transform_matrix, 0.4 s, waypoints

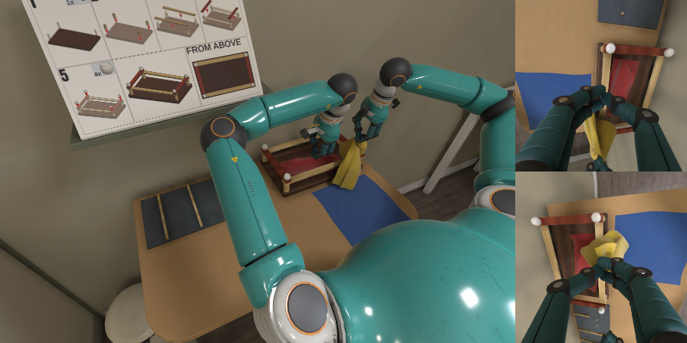R 498 -223 210, 23 0 -97, -97 -5 -22, 0, tips 0 -4 143, 12 2 144, -12 5 145. L 480 -52 209, 23 0 -97, 97 5 23, 0, tips 0 9 144, 12 -2 146, -12 -2 146. Base. Camera -29 322 719, 68 -24 -69, -36 -93 -3
right matrix: 0.051 -0.973 0.225 0.498 -0.999 -0.053 0.000 -0.223 0.012 -0.225 -0.974 0.210; gripper: 0.000; thumb: 0.000 -0.004 0.143; index: 0.012 0.002 0.144; middle: -0.012 0.005 0.145
left matrix: -0.050 0.973 0.227 0.480 0.999 0.052 0.001 -0.052 -0.011 0.227 -0.974 0.209; gripper: 0.000; thumb: 0.000 0.009 0.144; index: 0.012 -0.002 0.146; middle: -0.012 -0.002 0.146
base: 0.000 0.000 0.000

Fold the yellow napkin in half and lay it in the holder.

right matrix: 0.051 -0.977 0.208 0.493 -0.999 -0.052 0.001 -0.222 0.010 -0.208 -0.978 0.219; thumb: 0.000 0.002 0.140; index: 0.012 -0.002 0.142; middle: -0.012 -0.002 0.142
left matrix: -0.051 0.975 0.216 0.476 0.999 0.052 -0.001 -0.046 -0.012 0.215 -0.976 0.209; gripper: 0.026; thumb: 0.000 0.031 0.146; index: 0.012 -0.025 0.147; middle: -0.012 -0.022 0.147
